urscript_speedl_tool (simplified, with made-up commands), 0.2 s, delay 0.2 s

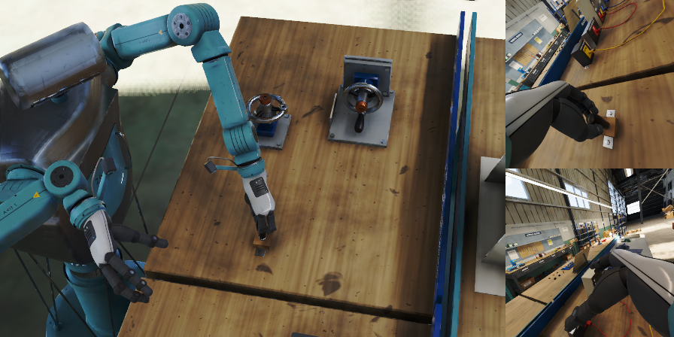R -243 1067 723, 84 49 -21, -14 -18 -97, 96, tips 15 -12 123, 21 106 124, 4 106 125. L -77 1434 1082, 0 100 0, -46 0 89, 19, tips 15 -26 125, 24 -60 126, 7 -61 126. Base. Camera 1507, -5 75 66, 100 7 0

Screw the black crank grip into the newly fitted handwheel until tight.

right: speedl(in_tool([0.000, 0.000, 0.000, 0.00, 0.00, 0.00]), a=5)
right: rq_move(0)
right: set_thumb([0.000, 0.000, 0.000])
right: set_index([0.000, 0.000, 0.000])
right: set_middle([0.000, 0.000, 0.000])
left: speedl(in_tool([0.000, -0.001, -0.010, 0.00, 0.00, 0.00]), a=5)
left: rq_move(249)
left: set_thumb([0.003, 0.003, 0.000])
left: set_index([0.000, 0.000, 0.000])
left: set_middle([0.001, 0.007, -0.006])
set_base([0.000, 0.000, 0.00])
